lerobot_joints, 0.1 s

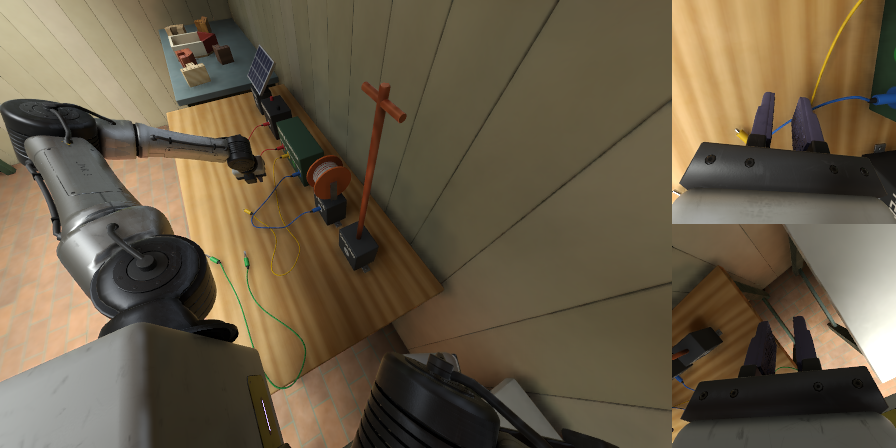R joints 121 10 -94 138 98 -94 150, 296 -30 337, 43 -21 -88, -44 -90 0, 23. L joints 74 115 -108 109 58 -52 85, 196 709 93, 10 38 -92, 96 -27 0, 23. Torso joints 504. Base. Head 63 57. Camera 192 62 680, 25 48 -84, 89 -45 0
{"right_j1.pos": 121.0, "right_j2.pos": 10.4, "right_j3.pos": -93.9, "right_j4.pos": 137.8, "right_j5.pos": 98.3, "right_j6.pos": -93.8, "right_j7.pos": 150.3, "right_grip.pos": 24, "left_j1.pos": 73.8, "left_j2.pos": 115.2, "left_j3.pos": -107.6, "left_j4.pos": 109.3, "left_j5.pos": 58.2, "left_j6.pos": -52.2, "left_j7.pos": 84.8, "left_grip.pos": 24, "t1.pos": 503.8, "forward.pos": 0.0, "left.pos": 0.0, "turn_left.pos": 0.0, "pan.pos": 63.0, "tilt.pos": 57.3}

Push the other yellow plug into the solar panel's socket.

{"right_j1.pos": 121.1, "right_j2.pos": 10.4, "right_j3.pos": -93.9, "right_j4.pos": 137.8, "right_j5.pos": 98.3, "right_j6.pos": -93.8, "right_j7.pos": 150.3, "right_grip.pos": 24, "left_j1.pos": 75.0, "left_j2.pos": 115.9, "left_j3.pos": -109.4, "left_j4.pos": 112.4, "left_j5.pos": 55.6, "left_j6.pos": -57.1, "left_j7.pos": 97.0, "left_grip.pos": 24, "t1.pos": 503.6, "forward.pos": 0.0, "left.pos": 0.0, "turn_left.pos": 0.0, "pan.pos": 63.0, "tilt.pos": 57.3}
